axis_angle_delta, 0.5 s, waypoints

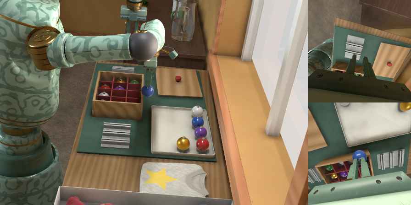R 481 -132 916, 0 -1 -100, -28 -96 1, 10. L 511 239 958, 0 0 -100, 96 -28 0, 20. Base. Camera -31 -1631 1768, 29 81 -51, 95 -29 9

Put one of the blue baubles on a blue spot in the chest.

right position: -9.0 16.8 -0.1; rotation: 0.95 0.32 0.03 0.3; gripper: 0.8
left position: 0.0 0.0 0.0
base: 0.0 0.0 0.0
